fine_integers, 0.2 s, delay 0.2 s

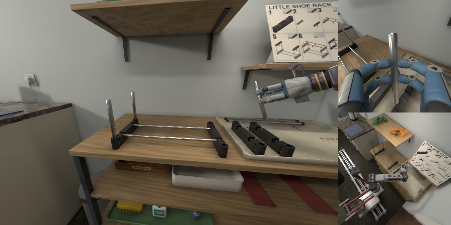R 857 -122 178, 63 64 -45, 66 -74 -13, 10, tips 18 -13 130, 18 13 130, -18 13 130, -18 -13 130. Base. Head 7 18. Camera 327 201 271, 94 11 -31, 12 -99 0
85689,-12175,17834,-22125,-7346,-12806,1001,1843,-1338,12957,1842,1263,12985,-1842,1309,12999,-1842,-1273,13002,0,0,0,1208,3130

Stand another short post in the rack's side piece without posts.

86893,-2000,17372,-18700,-8329,-14577,0,1843,-888,12666,1842,304,12481,-1842,316,12490,-1842,-265,12485,0,12,0,1181,3133
